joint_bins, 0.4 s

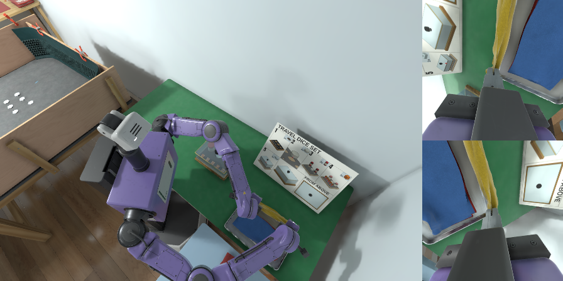R joints 83 30 98 65 -69 -75 -91, 692 -123 107, 31 36 -88, 49 73 48, 2. L joints 114 -10 55 72 -45 -98 68, 537 -19 105, 26 40 -88, -50 -73 -47, 2. Torso joints 678. Base. Camera 403 -335 1146, -10 53 -84, 99 11 -4

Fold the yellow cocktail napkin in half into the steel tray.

127 144 121 145 129 124 131 11 122 119 131 124 131 134 131 11 128 128 128 128
